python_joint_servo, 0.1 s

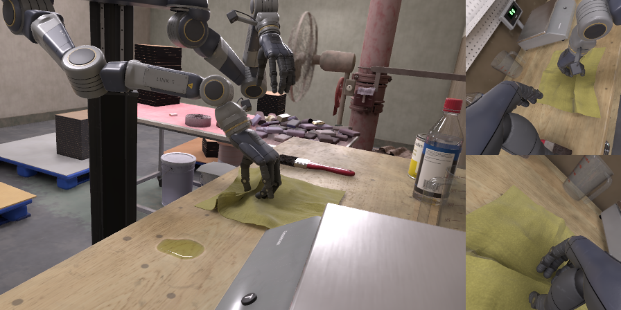R joints -35 69 -59 28 42 -49 18, 530 291 916, 0 0 -100, 71 71 0, 29, tips 15 21 125, 21 65 126, 4 64 126, -12 57 122, -28 90 109. L joints -80 -63 134 126 80 -104 10, 319 383 1124, 0 0 -100, -100 0 0, 96, tips 15 12 123, 21 -106 124, 4 -106 125, -13 -107 122, -28 -104 102. Torso joints 632. Camera 1237 -43 1226, -90 34 -29, 33 94 8
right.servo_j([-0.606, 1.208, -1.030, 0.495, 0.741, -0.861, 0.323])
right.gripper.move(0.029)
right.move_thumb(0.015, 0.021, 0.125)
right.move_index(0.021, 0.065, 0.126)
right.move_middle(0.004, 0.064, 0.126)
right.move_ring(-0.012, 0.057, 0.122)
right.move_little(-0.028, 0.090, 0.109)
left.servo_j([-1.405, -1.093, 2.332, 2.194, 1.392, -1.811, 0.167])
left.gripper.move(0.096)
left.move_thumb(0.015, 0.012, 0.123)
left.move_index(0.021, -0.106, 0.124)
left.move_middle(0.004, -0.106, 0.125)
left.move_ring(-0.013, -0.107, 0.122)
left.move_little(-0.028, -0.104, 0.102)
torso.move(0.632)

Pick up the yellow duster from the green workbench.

right.servo_j([-0.610, 1.205, -1.030, 0.486, 0.741, -0.854, 0.320])
right.gripper.move(0.009)
right.move_thumb(0.015, 0.027, 0.125)
right.move_index(0.021, 0.058, 0.126)
right.move_middle(0.004, 0.059, 0.125)
right.move_ring(-0.012, 0.051, 0.121)
left.servo_j([-1.406, -1.094, 2.331, 2.191, 1.391, -1.810, 0.167])
